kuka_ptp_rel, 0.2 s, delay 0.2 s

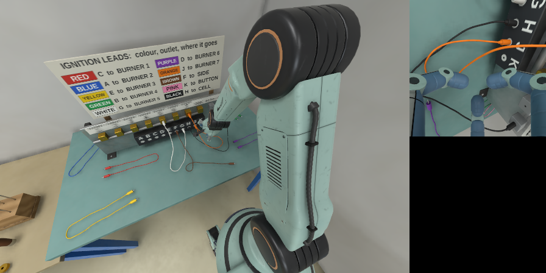R joints 2 20 127 17 -6 2, 504 -30 963, 53 -5 -85, 79 -35 51, 27, tips 0 -21 133, 18 10 133, -19 10 133. Torso joints 301. Base. Camera 40 181 1547, 57 -24 -78, -38 -92 0

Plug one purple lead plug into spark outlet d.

PTP_REL {A1 3.18, A2 0.15, A3 -2.08, A4 0.86, A5 5.68, A6 -7.43}
GRIP(27.0)
